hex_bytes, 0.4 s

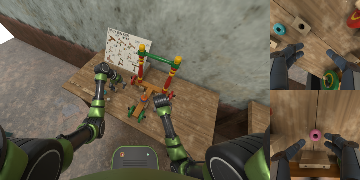R 167 790 346, -1 100 -2, -32 -3 -95, 47, tips 0 -33 145, 12 31 147, -12 31 146. L -131 729 485, 2 100 2, 100 -2 8, 57, tips 0 38 145, 12 -36 147, -12 -36 147. Base. Head 0 57. Camera 841, 0 84 54, 100 0 0

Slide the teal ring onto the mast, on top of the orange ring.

800800800800800800A118008008008008008008008008008EC3C89288437DD8C98C6800800800800800800800800800800800800800800
